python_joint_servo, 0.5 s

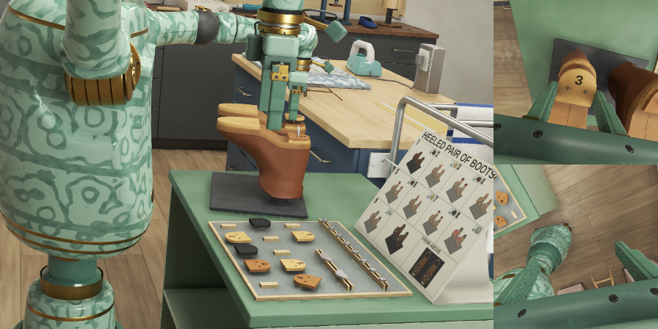R joints 13 130 10 122 164 -100 61, 319 -352 432, 0 0 -100, 0 -100 0, 110. L joints 95 60 -93 46 126 -106 16, 506 596 222, -1 0 -100, -6 -100 0, 52. Torso joints 368. Base. Camera 160 -1557 702, 11 95 -28, 99 -8 10
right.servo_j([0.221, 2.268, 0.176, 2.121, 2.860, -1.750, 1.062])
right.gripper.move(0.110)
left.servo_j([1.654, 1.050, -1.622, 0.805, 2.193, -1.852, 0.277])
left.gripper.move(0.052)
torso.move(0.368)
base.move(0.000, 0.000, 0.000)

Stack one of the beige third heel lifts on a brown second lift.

left.servo_j([1.624, 1.041, -1.617, 0.787, 2.182, -1.820, 0.253])
left.gripper.move(0.042)
